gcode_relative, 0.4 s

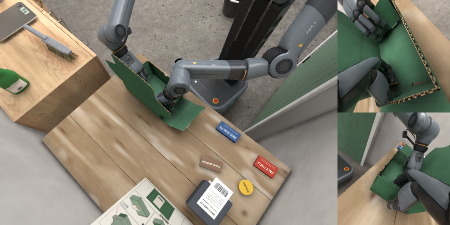R 611 -123 39, -1 0 -100, -11 99 0, 35, tips 17 25 124, 26 74 125, 6 79 124, -17 92 121. L 626 83 3, 13 38 -92, -49 83 27, 0, tips 13 -29 109, 24 -42 100, 6 -45 64, -14 -43 56. Base. Camera 782 320 754, -20 -27 -94, -76 64 -2

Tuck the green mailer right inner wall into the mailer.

T1 G91 G1 X0.7 Y-1.4 Z-1.0 A0.2 B-0.2 C0.2 S30.9
T1 M100 (thumb) -0.3 3.1 0.0
T1 M100 (index) 0.4 2.3 0.3
